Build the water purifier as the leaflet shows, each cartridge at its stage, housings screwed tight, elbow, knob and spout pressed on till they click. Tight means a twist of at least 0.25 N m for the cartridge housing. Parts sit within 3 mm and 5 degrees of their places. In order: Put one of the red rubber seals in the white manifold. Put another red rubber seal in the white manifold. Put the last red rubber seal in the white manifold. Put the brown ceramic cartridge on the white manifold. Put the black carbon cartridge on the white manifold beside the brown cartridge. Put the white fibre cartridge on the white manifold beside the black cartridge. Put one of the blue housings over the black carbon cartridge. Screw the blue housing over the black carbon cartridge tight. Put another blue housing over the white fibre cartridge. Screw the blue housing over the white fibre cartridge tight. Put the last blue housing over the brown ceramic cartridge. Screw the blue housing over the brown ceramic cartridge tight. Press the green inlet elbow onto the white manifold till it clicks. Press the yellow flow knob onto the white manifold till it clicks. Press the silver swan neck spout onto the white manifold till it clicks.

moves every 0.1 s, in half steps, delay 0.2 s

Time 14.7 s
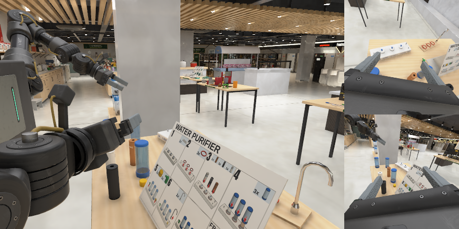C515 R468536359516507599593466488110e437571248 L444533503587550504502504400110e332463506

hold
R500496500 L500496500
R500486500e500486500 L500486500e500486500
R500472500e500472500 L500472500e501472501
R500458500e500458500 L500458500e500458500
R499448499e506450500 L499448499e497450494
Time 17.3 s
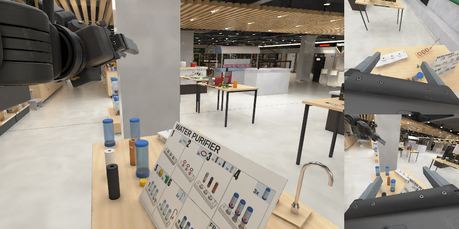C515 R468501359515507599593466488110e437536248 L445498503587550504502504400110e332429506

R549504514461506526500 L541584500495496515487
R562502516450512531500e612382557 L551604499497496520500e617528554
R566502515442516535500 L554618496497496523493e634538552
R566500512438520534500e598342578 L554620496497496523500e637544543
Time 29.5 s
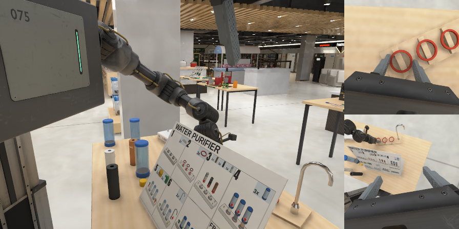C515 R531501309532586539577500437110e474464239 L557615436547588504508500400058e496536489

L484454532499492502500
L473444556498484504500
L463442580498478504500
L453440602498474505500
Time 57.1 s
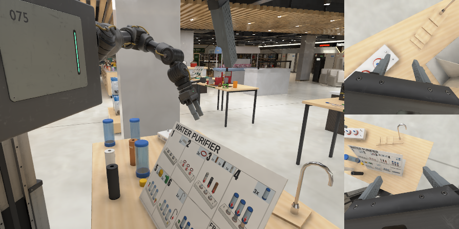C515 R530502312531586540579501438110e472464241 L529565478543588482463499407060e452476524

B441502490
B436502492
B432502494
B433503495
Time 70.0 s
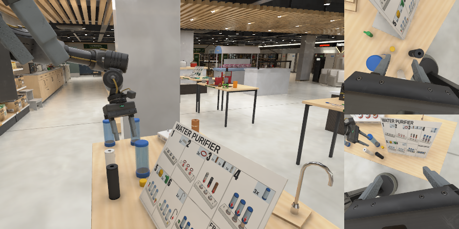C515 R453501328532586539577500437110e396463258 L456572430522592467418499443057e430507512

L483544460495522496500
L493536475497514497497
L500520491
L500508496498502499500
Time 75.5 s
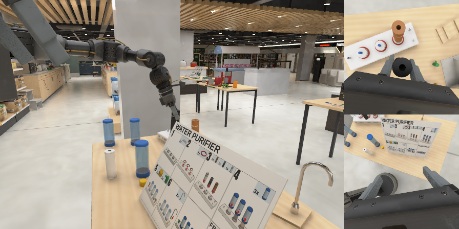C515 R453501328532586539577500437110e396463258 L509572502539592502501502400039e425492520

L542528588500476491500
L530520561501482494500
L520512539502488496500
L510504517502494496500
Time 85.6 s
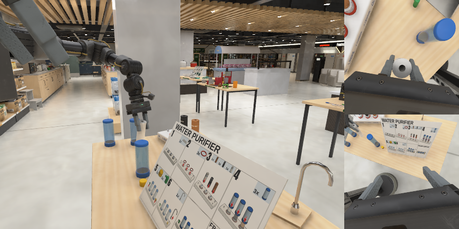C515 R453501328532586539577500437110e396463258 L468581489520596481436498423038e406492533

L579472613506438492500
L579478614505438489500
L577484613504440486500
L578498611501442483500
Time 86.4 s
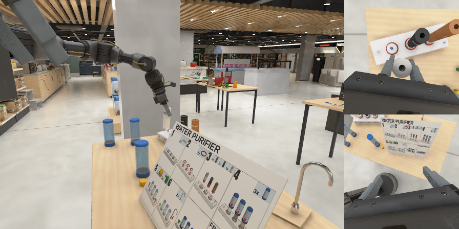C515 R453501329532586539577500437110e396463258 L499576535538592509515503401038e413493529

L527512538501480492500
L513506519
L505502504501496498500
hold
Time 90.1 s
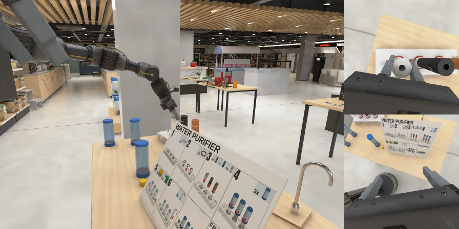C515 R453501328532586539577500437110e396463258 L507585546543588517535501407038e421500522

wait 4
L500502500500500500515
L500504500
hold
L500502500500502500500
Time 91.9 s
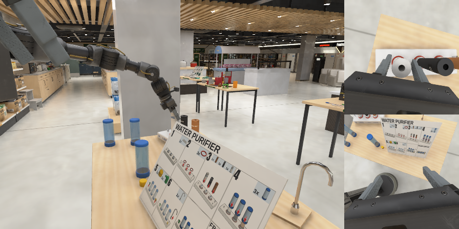C515 R453501328532586539577500437110e396463258 L507584546543589516535500406053e420500523

L453456492493492506500
L424466488490488509500
L402478485487482510503
L381488482485480513500
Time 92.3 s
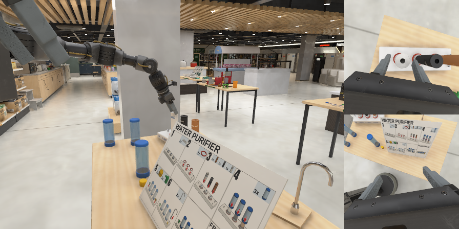C515 R453501328532586539577500437110e396463258 L502575545541590516537499407058e415495527

L372494478485478515504
L367498479485476515500
L366498478486476516503
L367498479486476518500
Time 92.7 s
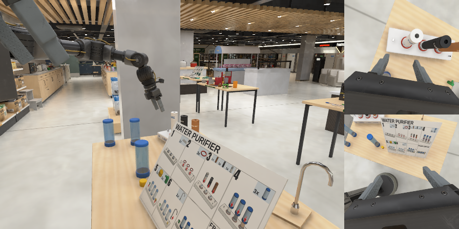C515 R453501329532586539577500437110e396463258 L480572542532594513550494413065e399490536

L367498479486476518503
L367500479486476518500e420480517
L366502478487476519504e420486513
L367510479488476517500
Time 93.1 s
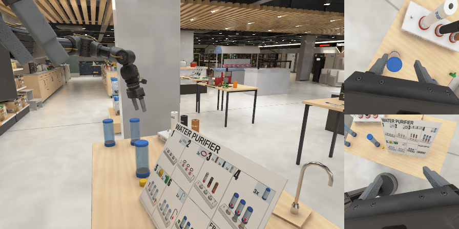C515 R453501328532586539577500437110e396463258 L453571538520598508564493424071e382484541

L371518480490476517500
L385522482490478517500
L407522483494482515503
L431520487495486511500e470494500
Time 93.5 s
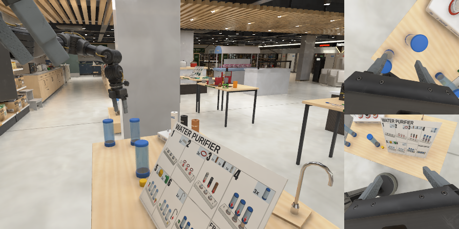C515 R453501328532586539577500437110e396463258 L427573534508600504577496436075e366481543

L455514493497492507500e476502500
L479506497
L492502499499498502500
hold
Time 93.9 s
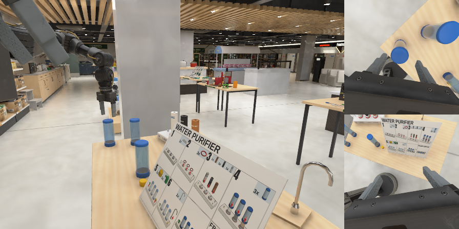C515 R453501328532586539577500437110e396463258 L412577531501600501583500444078e359479543

hold
hold
hold
hold
L500512500
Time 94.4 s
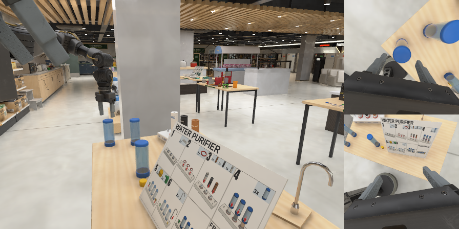C515 R453501328532586539577500437110e396463258 L411577531500600500584500445078e359479543

L502526501
L501546503
L501560503500502500500
L501562503
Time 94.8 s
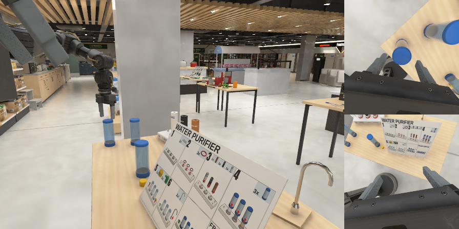C515 R453501328532586539577500437110e396463258 L411580531500600500584500445078e360480543

L501552503
L500534500
L501518498
L501506498
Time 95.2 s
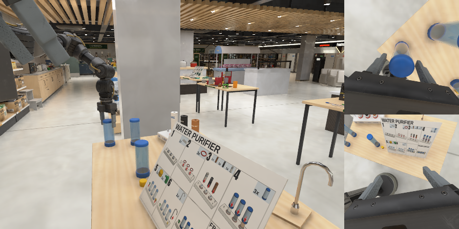C515 R453501329532586539577500437110e396463258 L411592532500600500583500444078e366482543

hold
hold
L500500500500500500462
hold
hold
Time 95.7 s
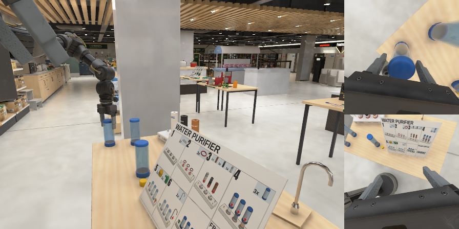C515 R453501328532586539577500437110e396463258 L412594531500600500583500444078e368483543

hold
hold
hold
hold
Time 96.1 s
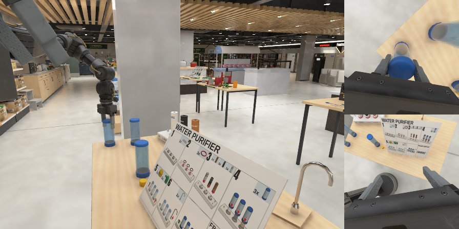C515 R453501328532586539577500437110e396463258 L412594532500600500583500444056e368483543

hold
L498492499
L498482499
L500466500
L500452500e469494502
L498444499e470494500
L500442500
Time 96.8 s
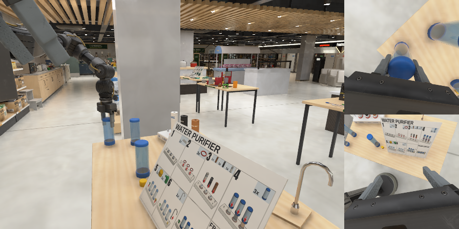C515 R453501329532586539577500437110e396463258 L412590532500600500583500444056e366482543

L499454502
L500466500
L500482500
hold
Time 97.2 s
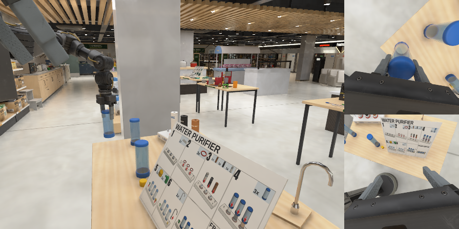C515 R453501328532586539577500437110e396463258 L411580532500600500583500444056e360480543

hold
hold
B500500504
B500500516
B500500533
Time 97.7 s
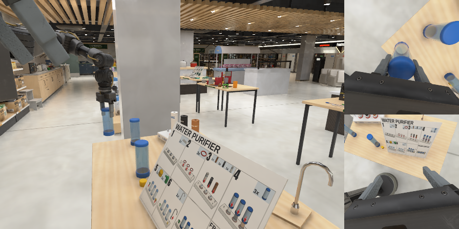C515 R453501329532586539577500437110e396463258 L411577532500600500583500444056e359479543

R500500504 L497500503 B500500549
B500500560
R499498506 B500500568
L497500501 B500500569
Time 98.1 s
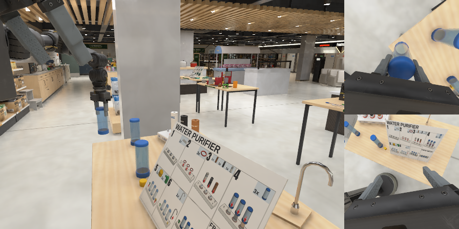C515 R458501339529586542582500443110e407463264 L399577538500600500588501452056e346479545

B500500567
B500500558
B500500547
B500500532
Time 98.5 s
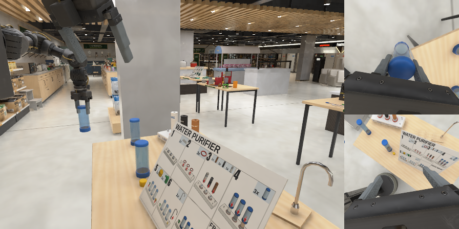C515 R466501366520586546592500461110e431463282 L368578549500600500595500470056e315479545

R501500496 L504498499 B501500515
L506496497 B507500503
B520500498
R507504496 B535500499
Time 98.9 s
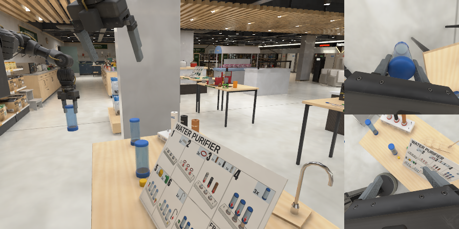C515 R467501381515586548596500471110e441463293 L351578552500600500598500480056e299479543

L510502502 B548500499
B556500499
R508504503 B559500499
B557500500
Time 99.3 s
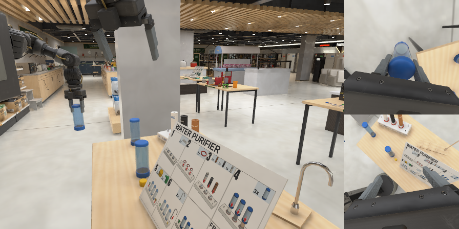C515 R479501381516586548595499470110e454463294 L364577554500600500598500480056e313479545

B550500500
B538500500
B524500500
hold
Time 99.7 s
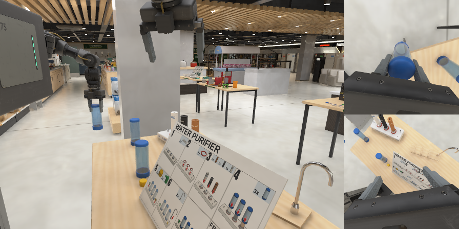C515 R505502384515586548595500470110e477463298 L390578557499600500598501480056e337479548

hold
hold
hold
hold
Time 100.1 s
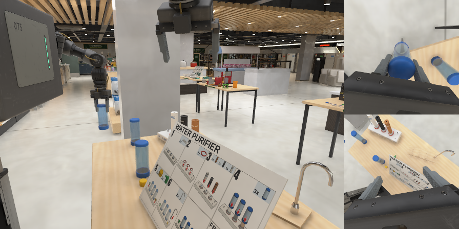C515 R511502385515586548595500470110e483463298 L396578558499600500598501480056e343479549

hold
hold
hold
hold
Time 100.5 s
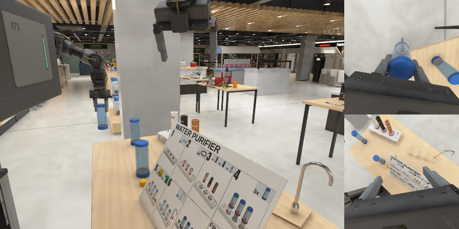C515 R510501385515586548595500470110e483463298 L395577558500600500598500480056e342479549

hold
hold
B497500493
B490500477
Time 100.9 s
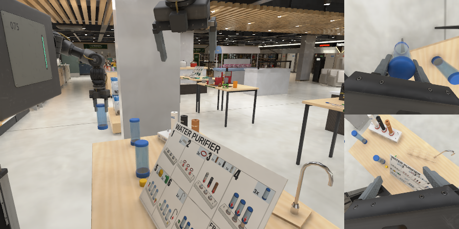C515 R510501385515586548595500470110e483463298 L395577558500600500598500480056e342479549

R496498496 L500498497 B484501460
B481501454
B484501463
B491500481
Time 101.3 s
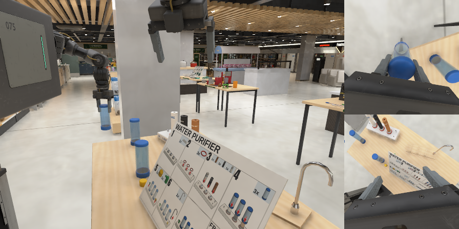C515 R506502377518587547593500465110e473463291 L402578556500600500596500474056e348479550

hold
R510504510 L505504507
hold
hold
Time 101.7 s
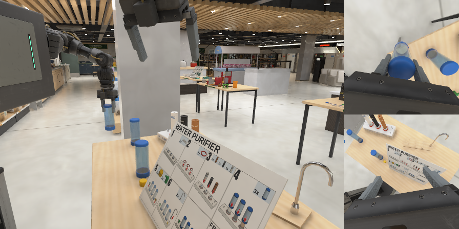C515 R498501366522586546591500458110e461463284 L408577552500600500594500467056e355479551

hold
hold
L500500500
hold
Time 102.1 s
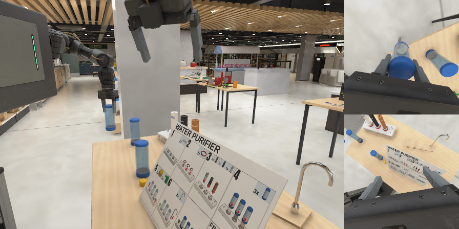C515 R499501367521586546591500458110e462463284 L408577553500600500594500467056e355479551

hold
hold
B501500503
B507500516
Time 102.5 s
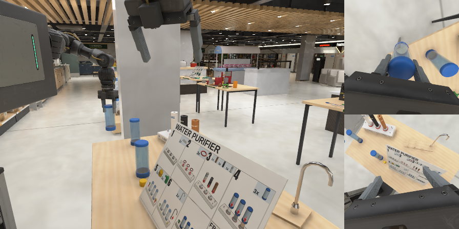C515 R500501367521586546591500458110e462463284 L408578553500600500594500467056e355479551

B514500533
R506502505 L502502504 B519501545
B518501543
B513500529
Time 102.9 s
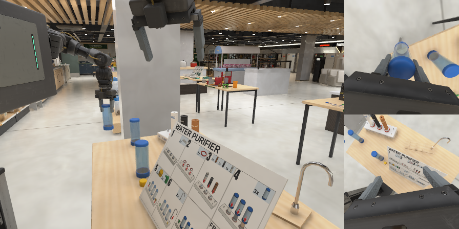C515 R502501372519586547593500462110e469463289 L403577554500600500596500471056e351479551

hold
R490496490 L496494493
R492496489
hold
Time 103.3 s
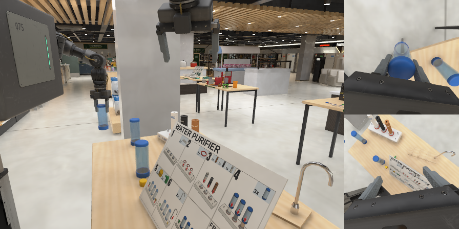C515 R511502387515587548596500471110e484463299 L395578559499600500598500480056e342479549

hold
hold
hold
hold
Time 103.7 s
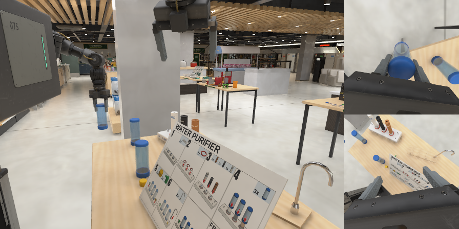C515 R510501385515586548595500470110e483463298 L395577558500600500598500480056e343479549

hold
hold
B500500501
B504500510
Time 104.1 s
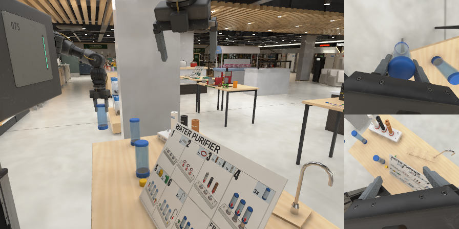C515 R510501385515586548595500470110e483463298 L395577558500600500598500480056e343479549

B511500526
R501500501 L499500501 B518501542
R504502504 B519501547
B515501537
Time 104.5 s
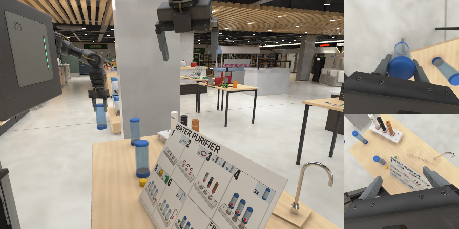C515 R512501389514586549596500473110e488463302 L392577558500600500598500482056e340479548

B507500516
R494496492 L496496495
hold
hold
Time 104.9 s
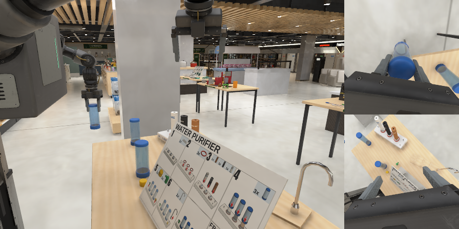C515 R519502407508587549599500483110e503463316 L382578562499600500600501493056e330479545

hold
hold
hold
hold
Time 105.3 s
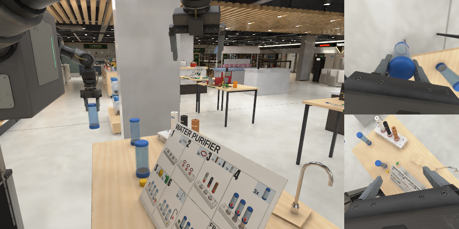C515 R518501404509586550599500483110e503463315 L381577560500600500600500493056e331479545

L498496497
hold
hold
L515494504500492500500
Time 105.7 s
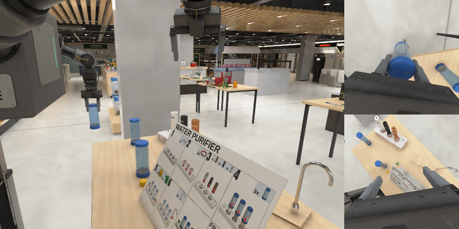C515 R518501405509586550599500483110e503463315 L382578561500600500600500492056e331479546

L531486504500484500500
L555470507500472500500
L577458510500458500500e557500530
L604446515500446500500e580498537
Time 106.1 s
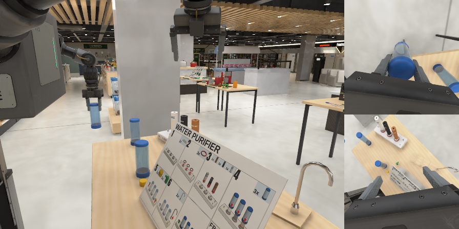C515 R518501405509586550599500483110e503463315 L384576562500600500600500498056e333480547

Re500502500 L611446515500442500500e590502537
L584462509500456500500e569508526
L549478506500474500500e541508514
L524486505500486500500e523506508
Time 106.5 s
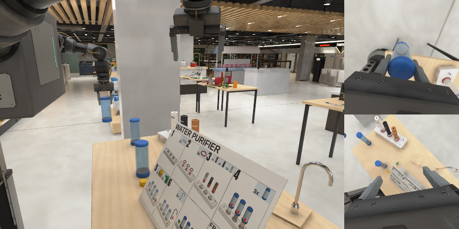C515 R518501404509586550599500483110e503463315 L403566564500600500595500531056e347480553

L520486503500486500500e522506506
L521486502500488500500e521500504
L525488504500488500500e522494503
L525488504500488500500e522490503
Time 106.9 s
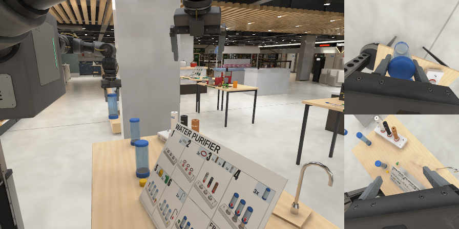C515 R518501405509586550599500483110e503463315 L411563565500600500589500546056e354481556

Re500500500 L524488502500486500500e524490505
L522486503500486500500e522488503
L522486503500488500500e521490504
L525484504502488499500e522486503
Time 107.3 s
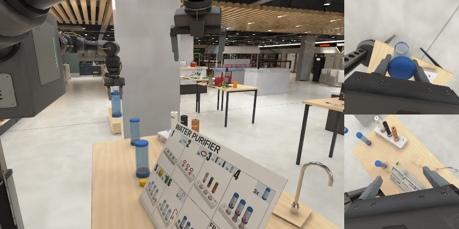C515 R518501405509586550599500483110e503463315 L416560566500600500585500553056e358480557

L528486504502486499500e527478502
L528486504500484500500
L530484503500486500500
L531482502500486500500
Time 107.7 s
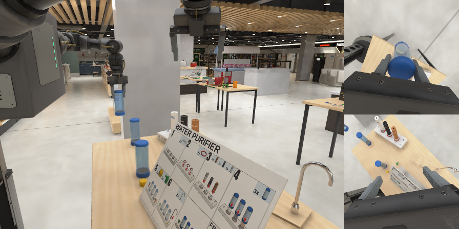C515 R518501405509586550599500483110e503463315 L421558567500600500579500561056e363477558

L530484503499486498500e534452495
L528484504499484498500e531458494
L528484504502484499500e531466494
L534482505502482499500
